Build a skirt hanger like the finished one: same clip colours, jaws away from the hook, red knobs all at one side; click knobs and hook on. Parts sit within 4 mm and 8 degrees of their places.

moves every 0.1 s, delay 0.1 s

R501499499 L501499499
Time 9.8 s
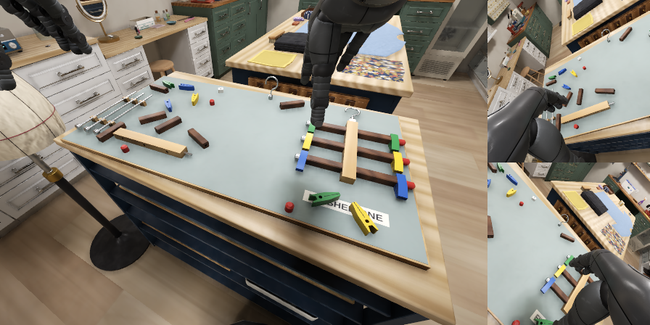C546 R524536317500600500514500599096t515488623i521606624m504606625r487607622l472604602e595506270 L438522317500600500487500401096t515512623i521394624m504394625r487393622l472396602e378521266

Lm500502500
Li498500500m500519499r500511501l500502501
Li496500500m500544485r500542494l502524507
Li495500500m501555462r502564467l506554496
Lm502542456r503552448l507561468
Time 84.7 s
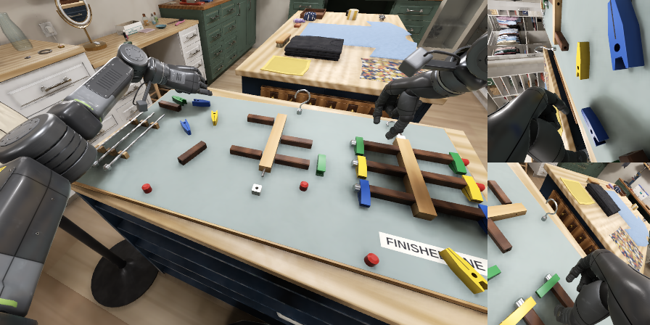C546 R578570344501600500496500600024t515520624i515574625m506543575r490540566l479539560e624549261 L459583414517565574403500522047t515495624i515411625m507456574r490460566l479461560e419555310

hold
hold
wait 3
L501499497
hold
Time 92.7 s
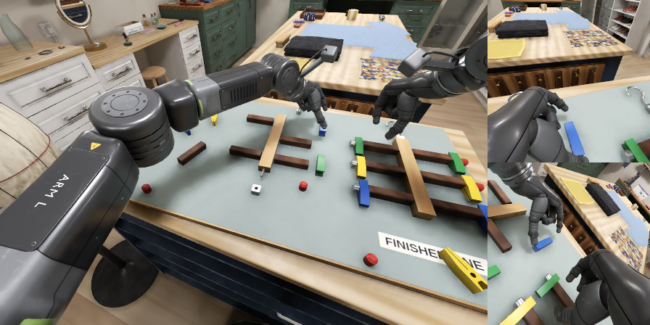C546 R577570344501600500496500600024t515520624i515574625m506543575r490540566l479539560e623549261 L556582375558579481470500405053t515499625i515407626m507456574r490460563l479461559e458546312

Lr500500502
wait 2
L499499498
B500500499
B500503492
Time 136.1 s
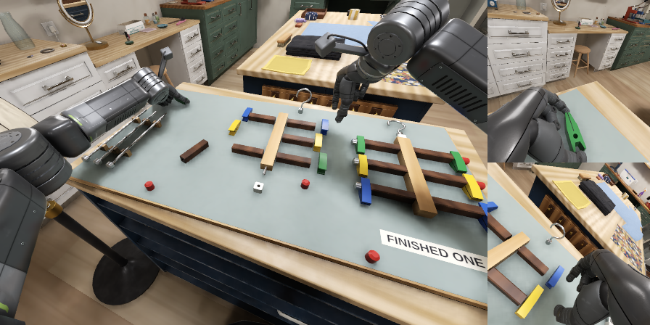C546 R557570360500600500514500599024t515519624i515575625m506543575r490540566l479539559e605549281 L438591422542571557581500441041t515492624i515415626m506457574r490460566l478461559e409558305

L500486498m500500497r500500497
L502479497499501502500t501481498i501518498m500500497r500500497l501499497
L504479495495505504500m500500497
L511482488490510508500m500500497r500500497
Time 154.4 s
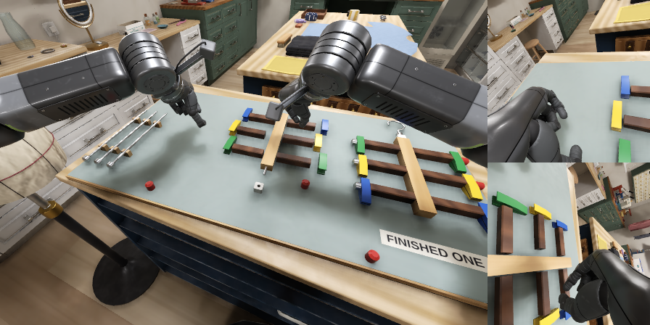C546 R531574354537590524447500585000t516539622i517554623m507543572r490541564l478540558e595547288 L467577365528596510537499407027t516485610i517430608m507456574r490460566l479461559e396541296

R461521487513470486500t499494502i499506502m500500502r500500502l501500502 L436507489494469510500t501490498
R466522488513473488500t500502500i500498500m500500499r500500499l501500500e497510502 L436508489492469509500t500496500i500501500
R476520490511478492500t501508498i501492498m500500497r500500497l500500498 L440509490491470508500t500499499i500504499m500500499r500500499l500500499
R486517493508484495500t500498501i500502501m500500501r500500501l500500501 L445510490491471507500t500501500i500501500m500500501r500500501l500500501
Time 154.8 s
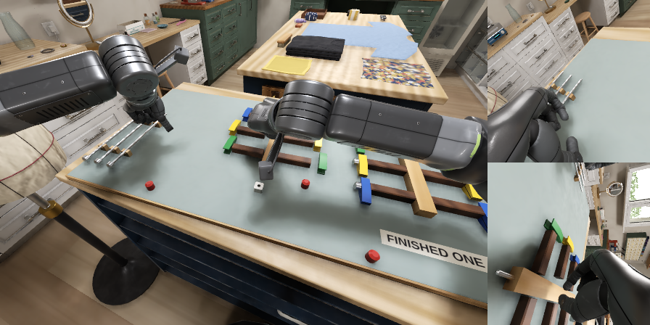C546 R516582351538575553419500558000t515537623i516557624m506543573r490540565l479539559e592551290 L441580362512599511572499430016t517476607i518434608m507456574r490460566l479461559e391540292

R495511496505491497500l500500501 L453511492492474506500t501497500
R499504498502496499500i499507502m500500502r500500502 L462511494493477505500t501496500r500500501l501500501e501500501
L472511495494481504500t500498500e503501503
L482510496495485503500t500497499i500504499m500500498r500500498l500500499e505502505
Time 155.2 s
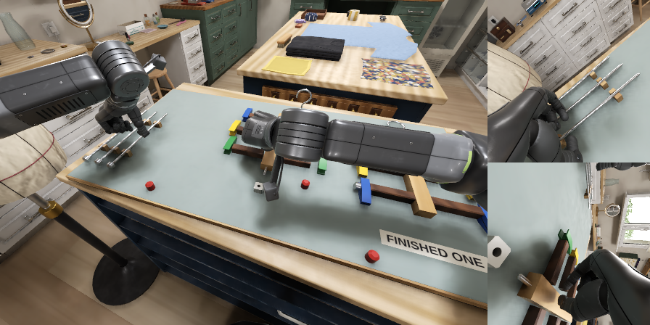C546 R513586350534571562412500548002t515534624i516560625m506543574r490540566l479539560e594554289 L423585359502600503591499459013t517474606i518435608m507456575r490460566l479461560e389541291

Rt500499500 L492507498t500498500i499500500m499500500r500500499
L498502499i500499500
L501499499500500500500m500500501r500500501
Ll501500501
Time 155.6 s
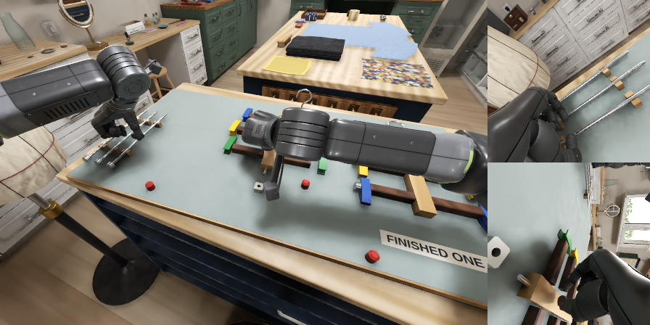C546 R513585350534571562412500548003t515533624i516560626m506544574r490540566l479539560e594554289 L420587358500600500595500468011t517472606i518435607m506456574r490460565l478461559e390541292

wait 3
R501499500
L502499499
hold
R500499499
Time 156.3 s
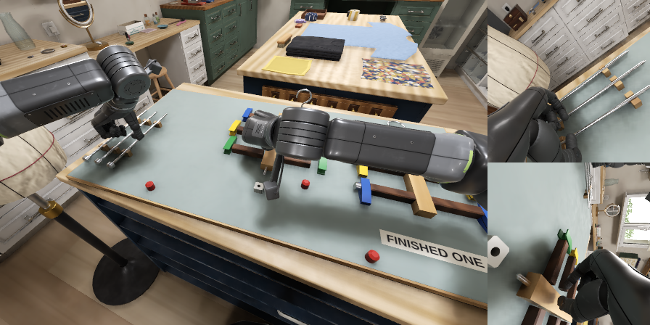C546 R513585350534571562412500548003t515533624i516560626m506544574r490540566l479539560e594554289 L420587358500600500595500468011t517471606i518434608m506456574r490460566l479461560e390541292

hold
hold
R501499499 L501504499500499501500t500495500i500505500
L501511499
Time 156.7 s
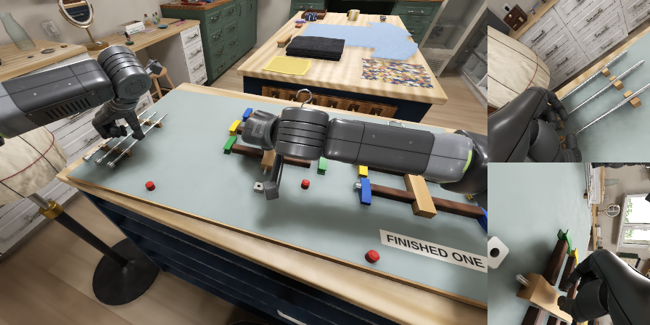C546 R513586350534571562412500548003t515533624i516560626m506544574r490540566l479539560e594554289 L420588358500600500595500468011t517471606i518434608m506456574r490460566l479461560e390541292

L501515499i500505500
L500513498i500505500
L500509498t500499500i500505500
L501505498t500499500i500505500
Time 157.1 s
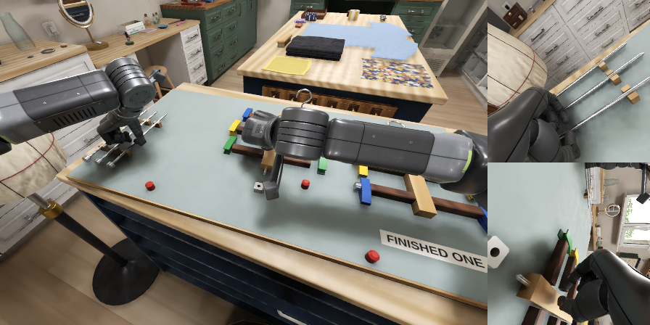C546 R513586350534571562412500548003t515533624i516560626m506544574r490540566l479539560e594554289 L420593358500600500595500469003t517466606i518441608m506456574r490460566l479461560e390543292

L501501499t500497500i501505500
Lt500497500i501505500
Lt500501500i500501500
Lt500499498i500501498m500500499r500500499l500500499
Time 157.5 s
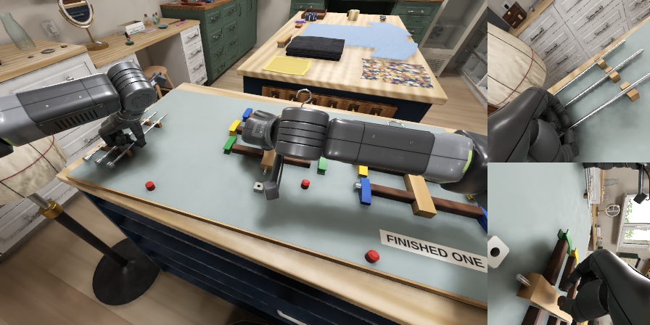C546 R513586350534571562412500548003t515533624i516560626m506544574r490540566l479539560e594554289 L420594358500600500595500469000t517465607i519446608m506456574r490460566l479461560e390544292

Lt501496497i501504497m500500497r500500497l500500497
Lt501493496i501506496
Lm500500497r500500497l501500497
Lt501493497i501506497m500500497r500500497l501499497
Lm500500497r500500497
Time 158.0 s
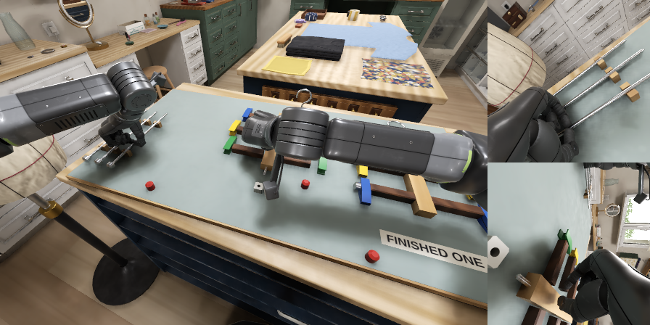C546 R513586350534571562412500548003t515533624i516560626m506544574r490540566l479539560e594554289 L420594358500600500595500469000t517464605i519448606m507456571r490460563l479461557e390544292

L501494499t502487493i503511493m500500497r500500497l500500498
L501486499t503478486i504519485m500500497r500499497l500500498
L501477499500502500500t504475483i506522481m500500497l500500498
L502473499500505500500t504475482i506523480m500500497r500499498l500499498
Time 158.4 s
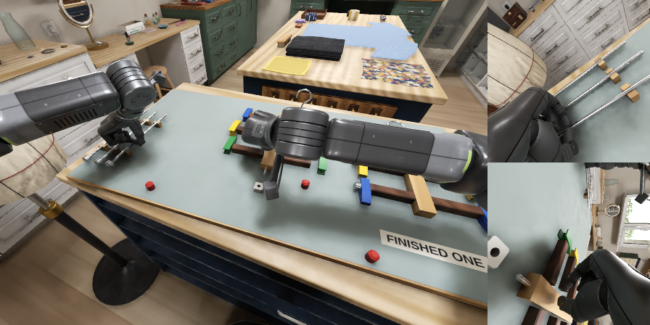C546 R513586350534571562412500548003t515533624i516560626m506544574r490540566l479539560e594554289 L420592358500600500595500469000t518462605i519448607m507456568r490460560l479460554e390543292

L506475501500512500500t504475482m500500497r500499498e498490496
L511479503500522500500i506524479l500499499e495490493
L516486505501530500500m500499498r499499499l500499499
L520491507501534500500
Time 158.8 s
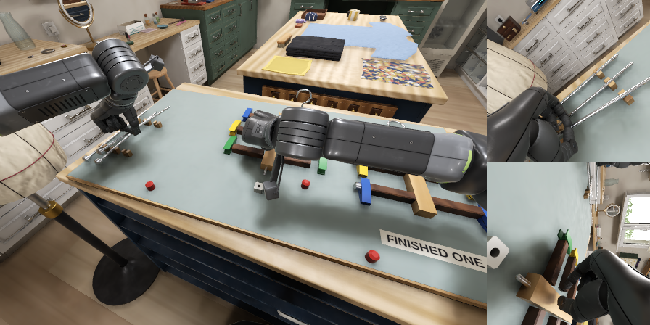C546 R513586350534571562412500548003t515533624i516560626m506544574r490540566l479539560e594554289 L422584359500600500589500455000t517461605i519448608m507456564r491459557l479459552e389540291

L522495508501535499500
L522498509501535499500i506524477r500499499
L523501508501536499500e492505493
L523504508501536499500e494505495
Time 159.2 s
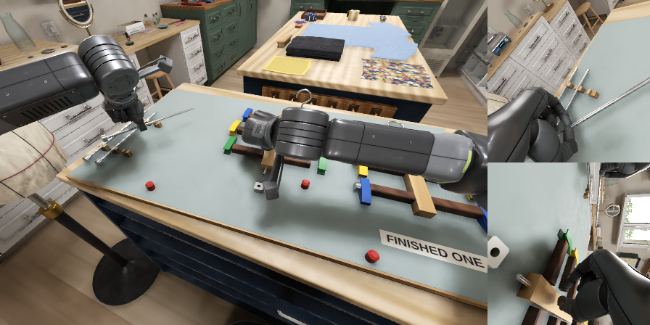C546 R513586351534571562412500548003t515533624i516560626m506544574r490540566l479539560e594554289 L430582363500600500559500420000t517461606i519448608m507455563r490458557l478458551e386541288

L523506508500536499500e495506496
L522509508500535499500e497506498
L521511508501534499500
L519516506501533499500
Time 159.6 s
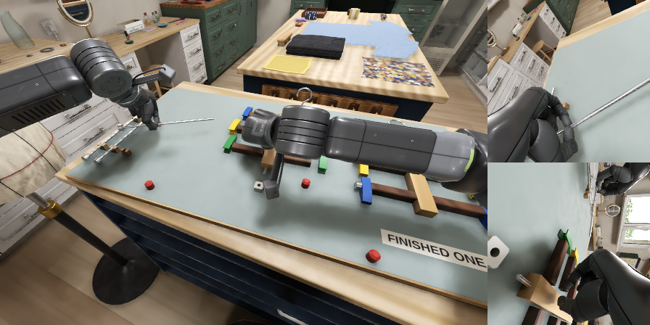C546 R513585350534571562412500548003t515533624i516560626m506544574r490540566l479539560e594553289 L438584366501600500516500401000t517461606i519448608m507455563r490458556l478458551e384542286

L515517505500528499500
L509517503500521499500
L505513501500513499500
L502506499
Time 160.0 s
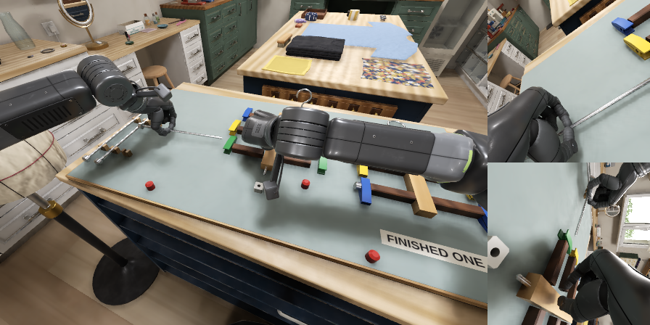C546 R513585350534571562412500548003t515533624i516560626m506544574r490540566l479539560e594554289 L444591368502600499477500403000t517461606i519448608m507455563r490458556l478458551e384546286

hold
hold
L501499499
hold
hold
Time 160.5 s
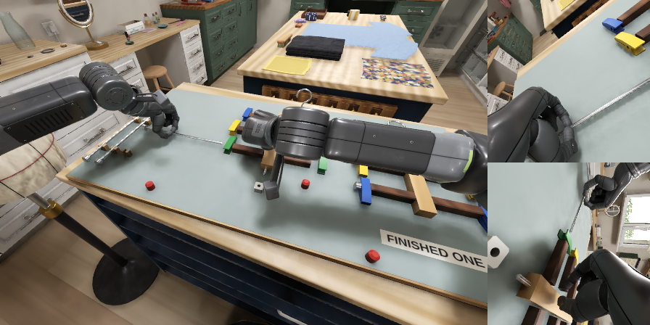C546 R513585350534571562412500548003t515533624i516560626m506544574r490540566l479539560e594554289 L444593369503600499473500404000t517461606i519448608m507455563r490458556l478458551e384547286

L502502499500501499500
L503505499500503498500
L503505499
L503501499
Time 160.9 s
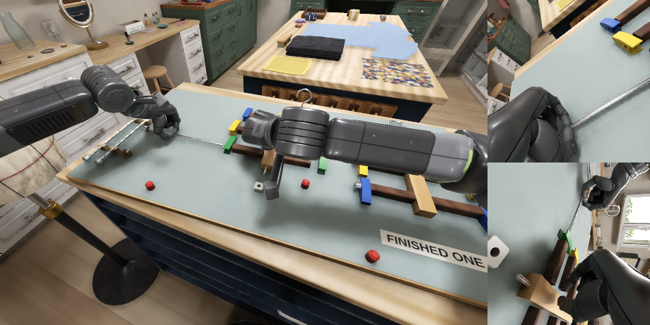C546 R513585350534571562412500548003t515533624i516560626m506544574r490540566l479539560e594554289 L445595369504600499471500404000t517461606i519448608m507455563r490458556l478458551e384548286

L503498499
Lt504476482i506524476r500499499
hold
hold
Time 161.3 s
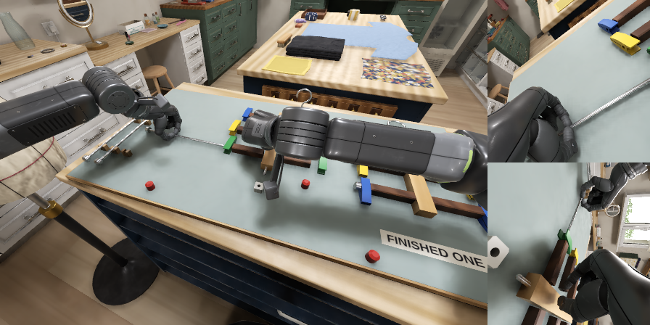C546 R513585350534571562412500548003t515533624i516560626m506544574r490540566l479539560e594554289 L446595369505600499470500405000t517461606i519448608m507455563r490457556l478458551e384548286

L502498498499500500500
L504498498
L506498497
L506498497
L506498497
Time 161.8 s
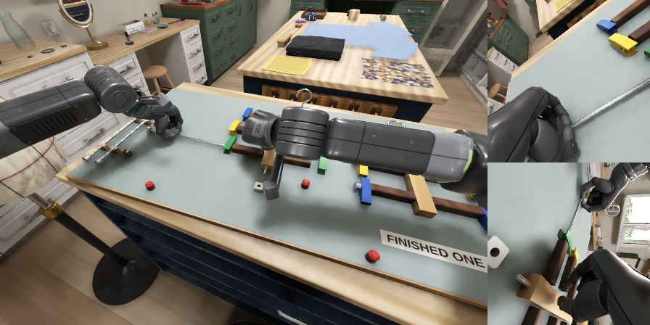C546 R513585350534571562412500548003t515533624i516560626m506544574r490540566l479539560e594554289 L447595368505600498470499405000t517461606i519448608m507455563r490457556l478458551e384548287

L506498497
hold
hold
hold
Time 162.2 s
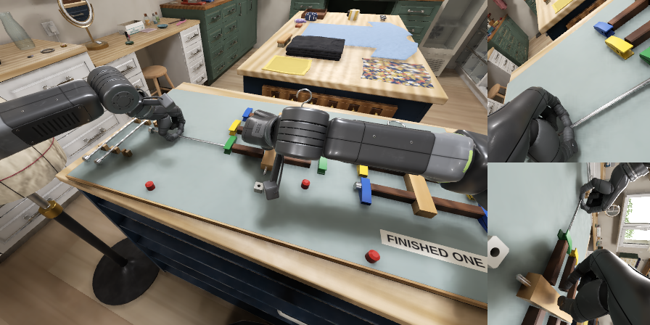C546 R513585350534571562412500548003t515533624i516560626m506544574r490540566l479539560e594554289 L449595368505600498470500405000t517461606i519448608m507455563r490457556l478458551e385548287

L505499497
L509498495t504476483
L514498494
L516498494
L520499492
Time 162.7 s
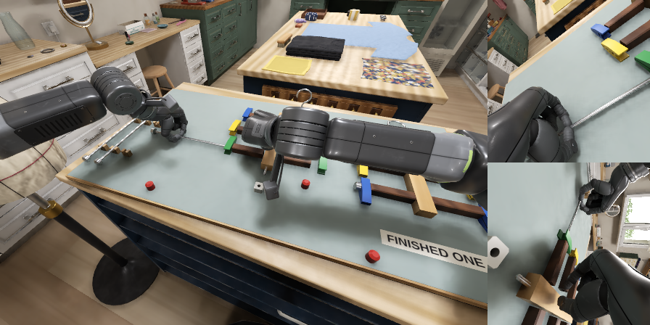C546 R513585350534571562412500548003t515533624i516560626m506544574r490540566l479539560e594554289 L451595366505600498470500404000t517461606i519448608m507455563r490457556l478458551e385548288

L524499491e509494508
L527498490
L530498490
L530499490
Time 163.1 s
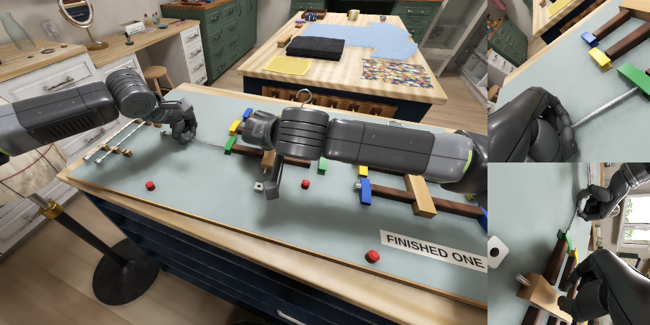C546 R513586351534571562412500548003t515533624i516560626m506544574r490540566l479539560e594554289 L460595364505600498470500405000t517461606i519448608m507455563r490457556l478458551e388546291

L528500491500500499500
L522499492
L516499493
L510498495t504477484i507525475
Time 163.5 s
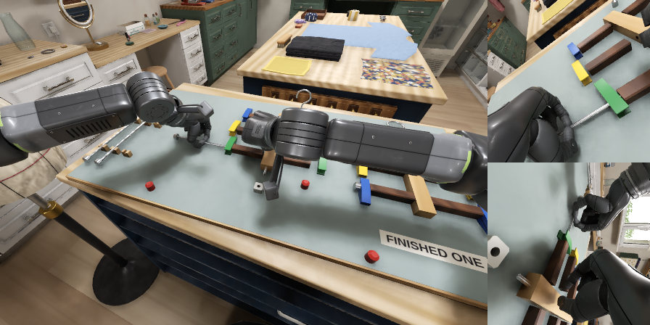C546 R513586351534571562412500548003t515533624i516560626m506544574r490540566l479539560e593554289 L470596361505600498470500404000t517461606i519448608m507455563r490457556l478458551e393546295

hold
hold
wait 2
L501498500
hold
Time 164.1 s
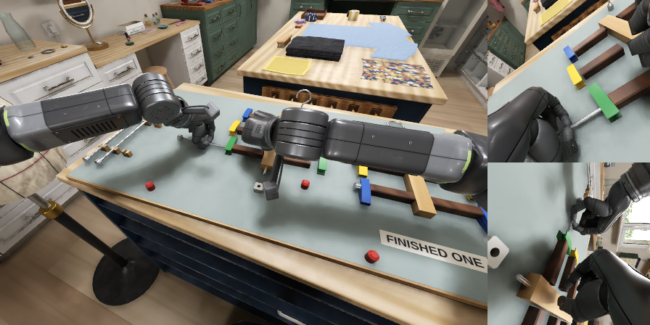C546 R513586351534571562412500548003t515533624i516560626m506544574r490540566l479539560e593554289 L472595360506600498470500404000t517461606i519448608m507455563r490457556l478458551e394546296

L503498499501499500500
L504498498
L507498497
L508499496
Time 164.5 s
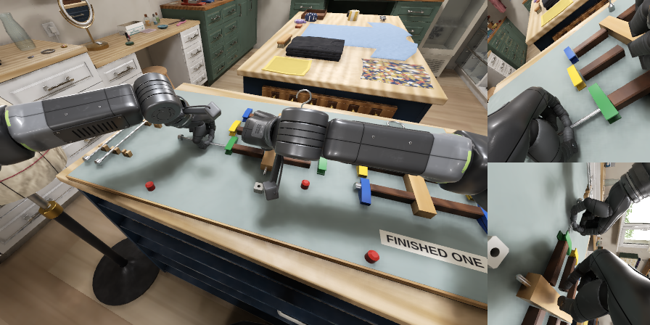C546 R513586351534571562412500548003t515533624i516560626m506544574r490540566l479539560e593554289 L473595360506600499471501404000t517461606i519448608m507455563r490457556l478458551e394546296

hold
hold
L501498499
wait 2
L503498498499500501500
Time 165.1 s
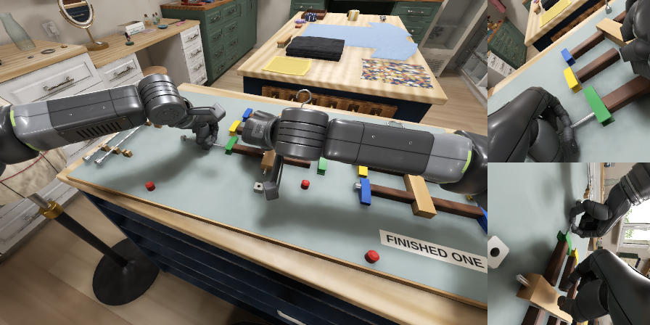C546 R513586351534571562412500548003t515533624i516560626m506544574r490540566l479539560e593554289 L475595359506600499471501404000t517461606i519448608m507455563r490457556l478458551e395546297

L507498496
L512498494
L516498493500501500500
L516498493e509496506
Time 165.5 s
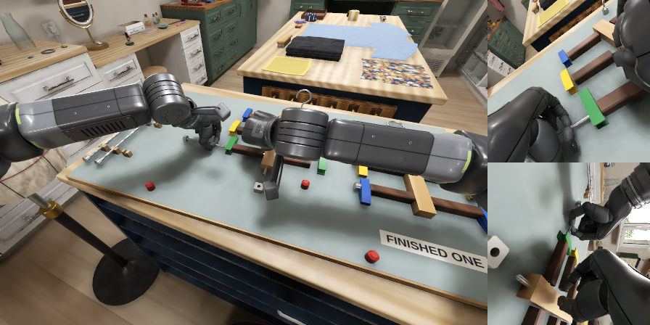C546 R513586351534571562412500548003t515533624i516560626m506544574r490540566l479539560e593554289 L478595358505600498471499404000t517461606i519448608m507455563r490457556l478458551e397546298

L513498494
L510498496
L507498497
L504499498
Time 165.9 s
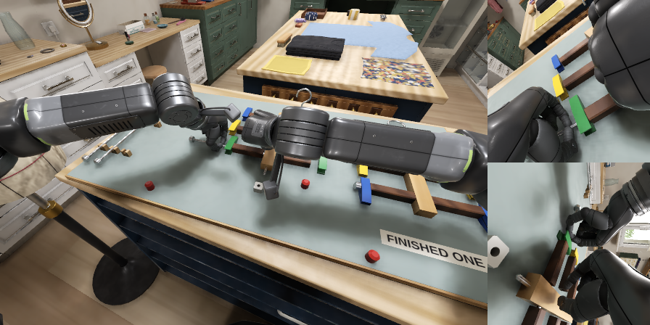C546 R513585350534571562412500548003t515533624i516560626m506544574r490540566l479539560e593553289 L482595356505600498470499405000t517461606i519448608m507455563r490457556l478458551e400544300

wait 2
Lt504477485i507525474
hold
Lt502488493i504515488
L500498499500500499500t500500499i500501500
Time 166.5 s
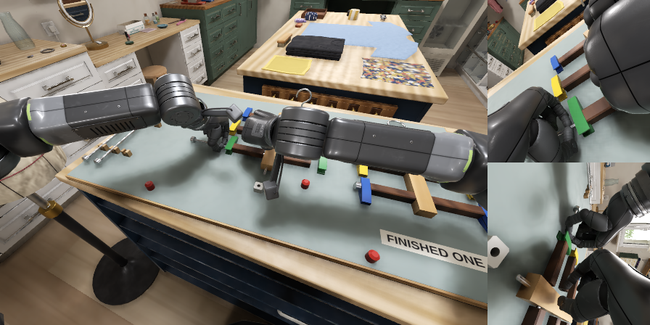C546 R513585350534571562412500548003t515533624i516560626m506544574r490540566l479539560e593553289 L483595356505600498470499404000t517461606i519448608m507455563r490457556l478458551e400544300

L500498499500500498500t500501500i500499500
Lt500501500i500498500
L500499499499500498500t500501500i500498500
Lt500502500i500497500
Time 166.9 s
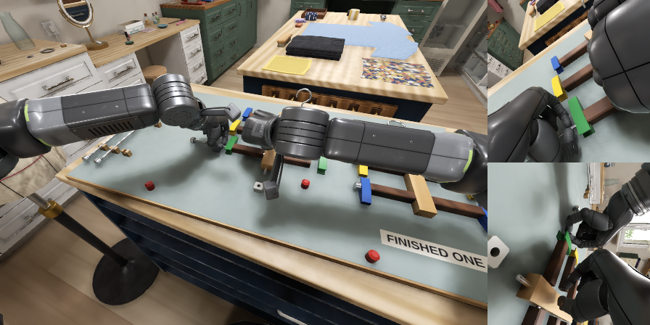C546 R513585350534571562412500548003t515533624i516560626m506544574r490540566l479539560e593553289 L483595356507600498470500405000t517463606i519446608m507455563r490457556l478458551e400545300

L499494499t500508500i499490500m500501504r500502504l500501501
L496483499t500508500m500501506l500502505
L481478502t500505500m500500506r500502507l500501504
L459483505501500501500t500501500m500500506l500501503
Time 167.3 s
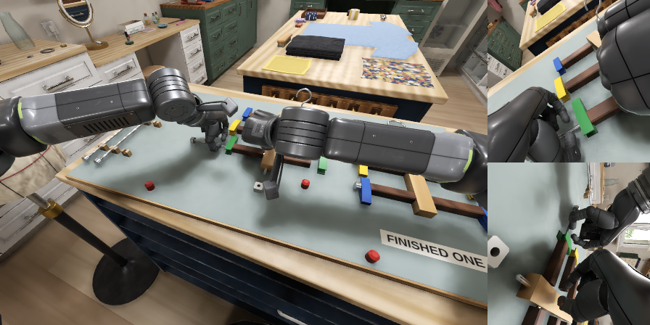C546 R513585350534571562412500548003t515533624i516560626m506544574r490540566l479539560e593553289 L482591356508600497470499404009t517470606i518437608m507456567r490459559l478460554e399544299

L444494507501500502500m499500505r500500502l500500502e467502474
L442505507501501502500t500499500m499501504r500500502e468506473
L453513506501501502500r500500502l501500502e476507478
L469517504
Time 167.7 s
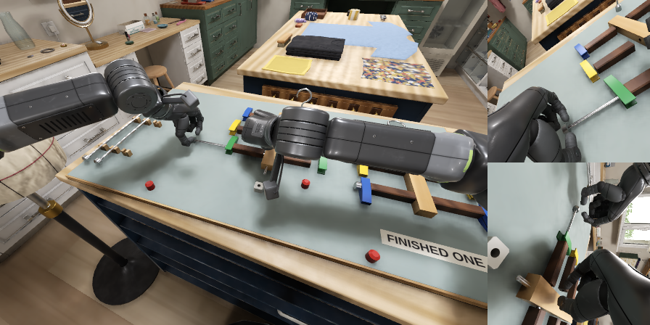C546 R513585350534571562412500548003t515533624i516560626m506544574r490540566l479539560e594553289 L462590359506600498470500405009t517470606i518436608m506457573r490459563l478460557e388544291

L488514501m500500501r500500502l501500502
L503508497
L515501494
L523498492l500501501
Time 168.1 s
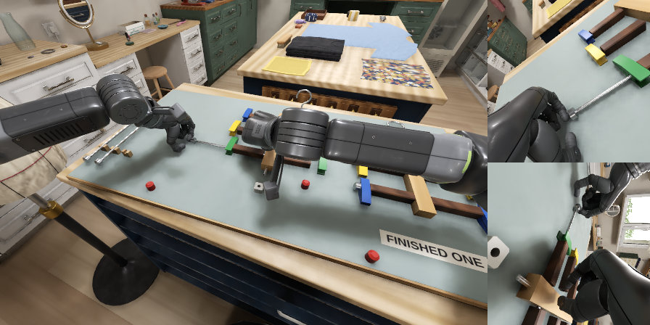C546 R513586351534571562412500548003t515533624i516560626m506544574r490540566l479539560e594554289 L457596360505600498470500405008t517470606i518436608m506457574r490459566l479460559e385547287

L527498491
L528498490
L528499490
L528499490
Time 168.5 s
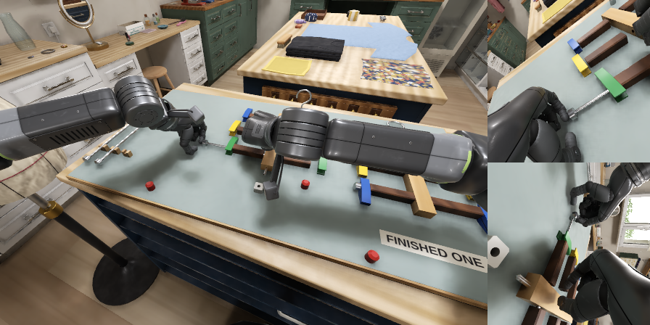C546 R513586351534571562412500548003t515533624i516560626m506544574r490540566l479539560e594554289 L467595356505600498470500405008t517469606i518436608m506457574r490459566l479461560e388547291

L527499491e516495513
L526498491
L522498493
L518498494
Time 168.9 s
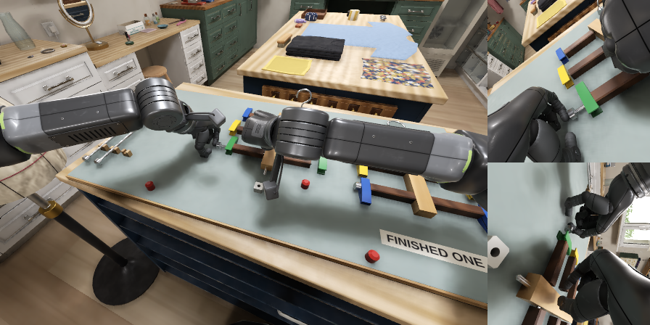C546 R513586350534571562412500548003t515533624i516560626m506544574r490540566l479539560e593554289 L477595353505600498470500405008t517469606i518436608m506457574r490459566l479461560e394545296

L512499495
hold
L502499498
hold
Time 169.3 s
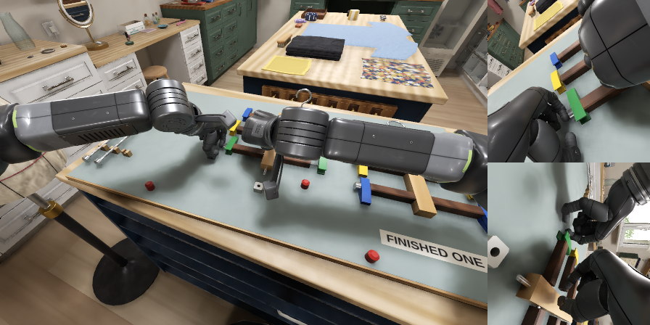C546 R513585350534571562412500548003t515533624i516560626m506544574r490540566l479539560e593554289 L481595352505600498470500405008t517469606i518436608m506457574r490459566l479461560e397545298

hold
R502492503 L501490499t500502500i499499499
R504486509 L500480499500499500500
R509483522 L498474500501496500500
R513489533 L492476500501491501500i500499500
R514497538501500500500 L477480502500481501500
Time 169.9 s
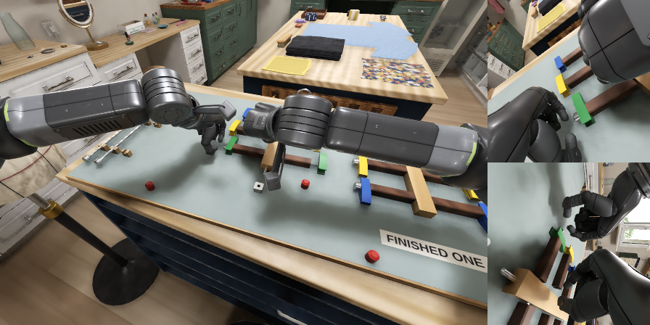C546 R514582354534571562412500548003t515533624i516560626m506544574r490540566l479539560e593552289 L480590352506600499471500404010t517471606i517435607m506457574r490459566l479461560e397543298

R513505534 L461484504500472501500e490488490
R509511523 L447489506500466501500
R506512514 L440491507500463502500
R502508505 L436494507499463502500
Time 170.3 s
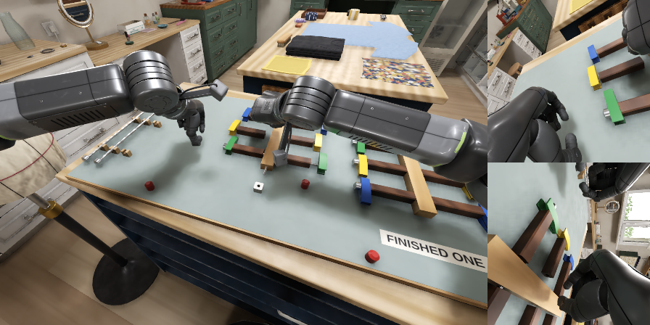C546 R519583367534571562412500548003t515533624i516560626m506544574r490540566l479539560e592553290 L467583354505600501504501400011t517471606i518434608m506457574r490459566l479461560e393539294

L436496507499463502500e488499489
R501499499 L435498508499463502500e490498490
R501499499 L437499508499463502500
L439502508499464502500
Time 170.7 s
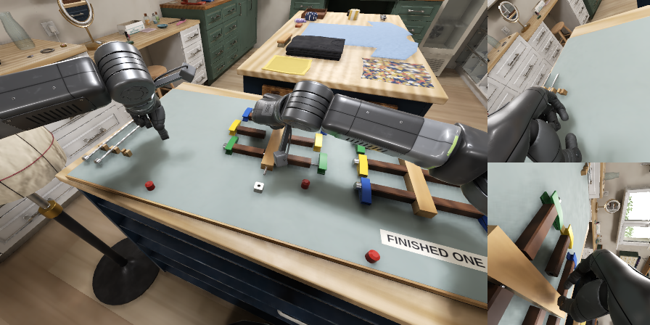C546 R519585369534571562412500548003t515533624i516560626m506544574r490540566l479539560e592555290 L442582357503600501551500414011t517471606i518434608m506457574r490459566l479461560e388539289

L442504507499465502500
L450505506499469501500
L459506505499473501500e502502503
Re500497500 L471508503499478501500e504501504
